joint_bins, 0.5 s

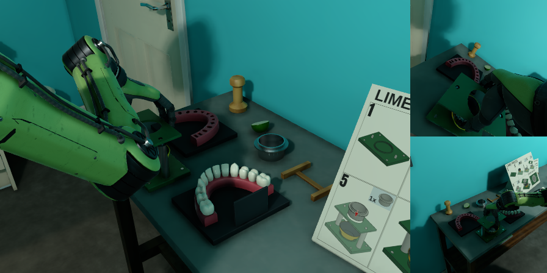R joints 15 37 97 -103 71, 476 -470 112, -2 0 -100, 19 -98 0, 84, tips 15 -2 124, 21 97 125, 4 97 125, -12 98 122. Torso joints 759. Base. Camera -390 -316 589, 81 -28 -51, -36 -93 -7

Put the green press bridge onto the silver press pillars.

126 127 125 133 129 185 128 128 128 128 128 128 128 128 128 128 128 128 128 128 128 128
